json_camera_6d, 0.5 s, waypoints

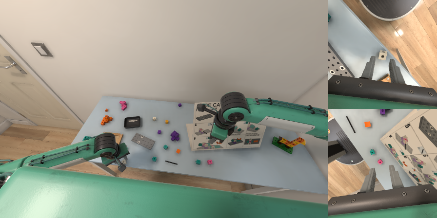R 214 126 523, 0 64 77, 44 -69 57, 32. L -221 268 620, 2 62 78, -86 41 -31, 32. Base. Head 6 50. Camera 1487, 0 -64 -77
{"right": {"position": [0.214, 0.126, 0.523], "rotation": [-0.899, -0.340, 0.277, 0.439, -0.692, 0.573], "gripper": 0.032}, "left": {"position": [-0.221, 0.268, 0.620], "rotation": [0.510, 0.668, -0.542, -0.860, 0.408, -0.306], "gripper": 0.032}, "base": [0.000, 0.000, 0.000], "head": [0.110, 0.873]}

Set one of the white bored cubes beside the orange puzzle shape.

{"right": {"position": [0.214, 0.126, 0.524], "rotation": [-0.899, -0.340, 0.277, 0.439, -0.692, 0.573], "gripper": 0.032}, "left": {"position": [-0.222, 0.295, 0.654], "rotation": [0.495, 0.671, -0.552, -0.869, 0.376, -0.322], "gripper": 0.032}, "base": [0.000, 0.000, 0.000], "head": [0.110, 0.873]}
